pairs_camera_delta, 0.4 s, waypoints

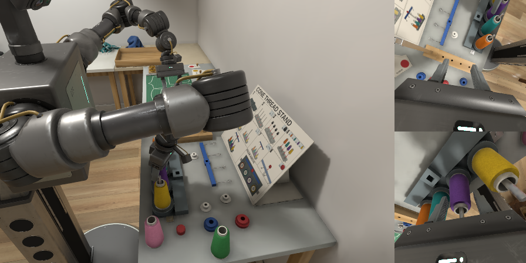R -132 139 812, -24 75 62, -34 54 -77, 60. L -100 -161 985, 13 97 19, -94 18 -28, 52. Base. Camera 675, 1 -82 -57

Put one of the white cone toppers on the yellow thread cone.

R: position x=+4 y=-79 z=-53 rotation rx=+0.5 ry=+0.8 rz=+2.5 | L: position x=+0 y=+0 z=+0
